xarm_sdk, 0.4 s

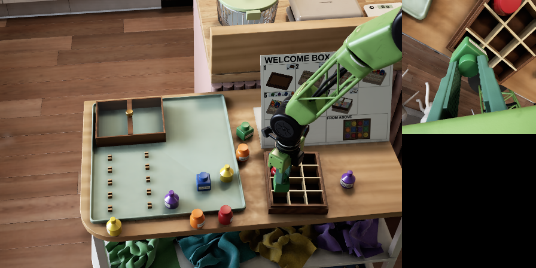R 651 -19 117, 0 0 -100, -14 -99 0, 25. Base. Camera 333 1046 1436, 33 -61 -72, -88 -48 0
arm.set_servo_cartesian([650.9, -19.2, 117.5, 179.9, -0.1, -8.2])
arm.set_gripper_position(204)
base.move(0.0, 0.0, 0.0)

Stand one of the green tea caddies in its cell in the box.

arm.set_servo_cartesian([645.7, -17.0, 114.5, 179.9, 0.1, -8.1])
arm.set_gripper_position(0)
base.move(0.1, 0.1, 0.0)
